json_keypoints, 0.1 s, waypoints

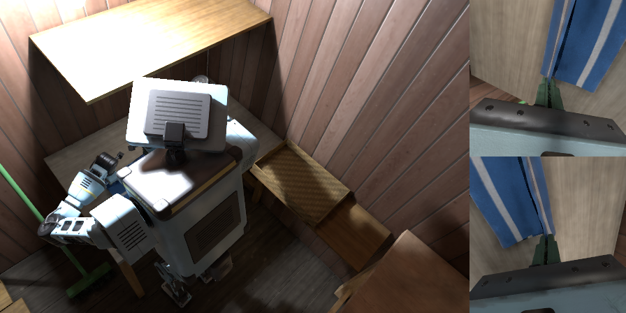R 447 -102 99, 31 2 -95, 95 3 31, 3. L 441 117 98, 31 0 -95, -95 -3 -31, 3. Base. Camera -436 361 1446, 34 -47 -81, -70 -70 11
{"right": {"points": [409.7, -104.7, 213.4, 435.7, -102.6, 95.7, 457.4, -102.0, 102.7]}, "left": {"points": [404.0, 116.5, 212.5, 430.1, 116.6, 94.8, 451.7, 117.2, 101.8]}, "base": [0.0, 0.0, 0.000]}

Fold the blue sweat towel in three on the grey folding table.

{"right": {"points": [336.0, -104.8, 187.8, 379.4, -102.2, 75.4, 397.4, -101.7, 84.2]}, "left": {"points": [330.0, 116.0, 177.1, 372.2, 117.3, 64.2, 392.4, 117.8, 73.9]}, "base": [0.3, 0.0, 0.000]}
